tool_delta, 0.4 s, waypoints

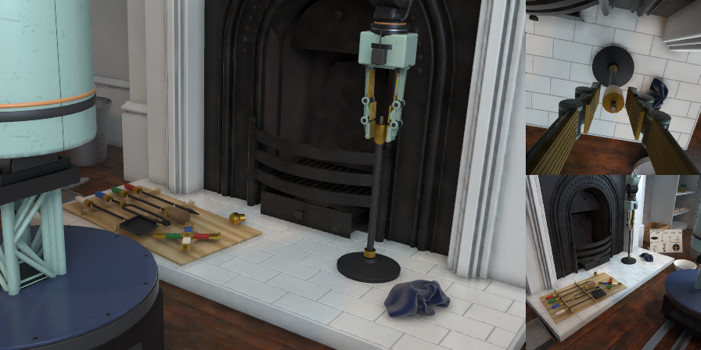R 308 360 1562, 0 100 0, 84 0 -55, 42. Base. Camera 794, 1 30 95, 100 -3 0

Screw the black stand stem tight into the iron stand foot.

R500500500500500424500 B500500500
